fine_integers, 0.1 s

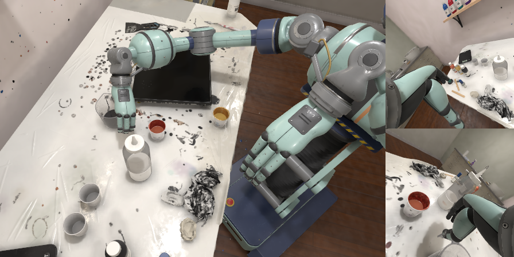R 595 -415 82, 18 2 -98, 36 93 9, 26, tips 15 26 124, 21 67 125, 4 67 125, -12 68 122. L 485 -3 399, 0 0 -100, -100 0 0, 96, tips 15 12 123, 21 -106 124, 4 -106 125, -13 -107 122. Camera 776 78 849, -38 -39 -84, -79 60 8
59550,-41510,8159,5630,29147,852,2589,1500,2641,12405,2095,6731,12542,408,6730,12494,-1242,6760,12171,48534,-307,39911,-22214,22184,23,9600,1507,1199,12309,2109,-10565,12424,400,-10620,12530,-1252,-10688,12155

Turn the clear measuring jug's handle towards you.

60951,-41417,8058,6696,28883,686,2616,1506,2561,12447,2092,6658,12564,409,6664,12543,-1244,6753,12174,48554,-295,39893,-22213,22185,8,9600,1507,1199,12309,2109,-10565,12424,400,-10620,12530,-1252,-10688,12155
